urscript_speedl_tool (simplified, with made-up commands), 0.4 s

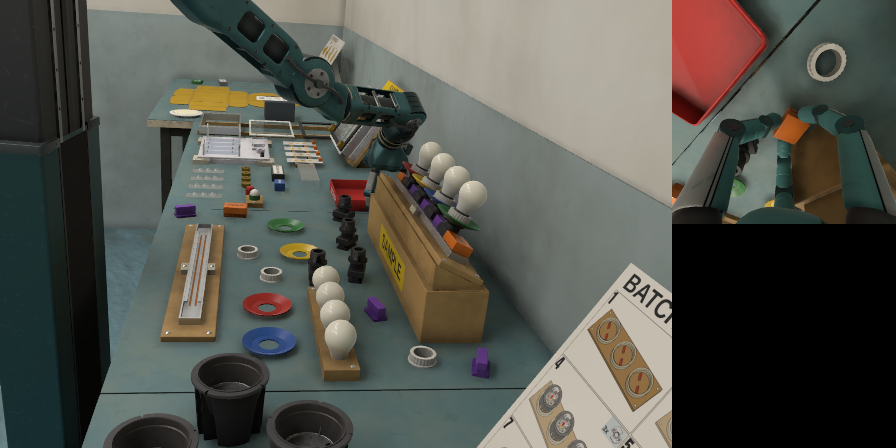R 137 478 1441, 0 100 0, 40 0 -92, 30, tips 0 -12 152, 24 14 152, -25 14 152. Base. Camera 1318, 2 34 94, 100 -7 0

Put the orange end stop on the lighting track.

speedl(in_tool([-0.002, 0.002, -0.098, 0.00, 0.00, 0.00]), a=5)
rq_move(229)
set_thumb([0.000, 0.000, 0.000])
set_index([0.000, 0.000, 0.000])
set_middle([0.000, 0.000, 0.000])
set_base([0.000, 0.000, 0.000])
